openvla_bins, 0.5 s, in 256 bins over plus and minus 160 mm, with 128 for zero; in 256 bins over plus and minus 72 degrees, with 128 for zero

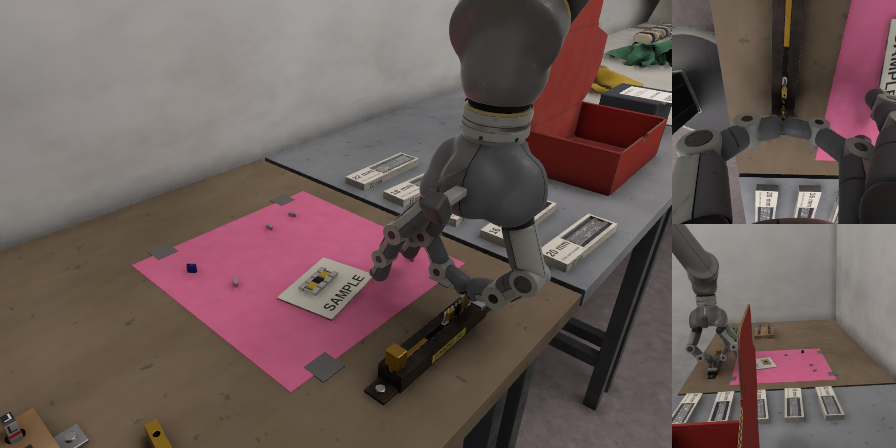R 140 71 563, -1 87 50, -72 -35 60, 0, tips 0 -12 158, 30 95 175, 0 8 160, -30 99 175. Base. Camera 379, 0 -87 -49

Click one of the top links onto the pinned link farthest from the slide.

129 134 131 128 128 128 0 128 128 128 128 128 128 128 128 128 128 128 128 128 128 128
